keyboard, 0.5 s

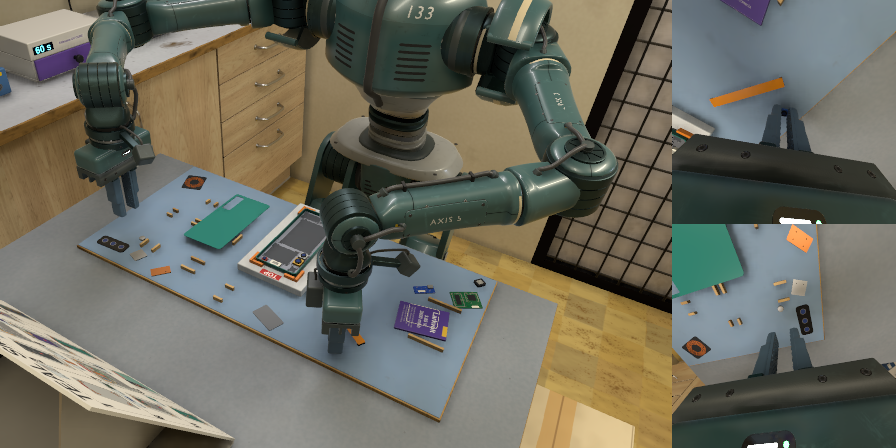R -307 545 724, 0 100 0, -47 0 -88, 18. L 44 589 497, 0 100 -1, -1 -1 -100, 10. Base. Camera 616, 5 61 79, 100 -8 0

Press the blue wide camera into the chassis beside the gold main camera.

L> a39 r26 w80 e16 x1
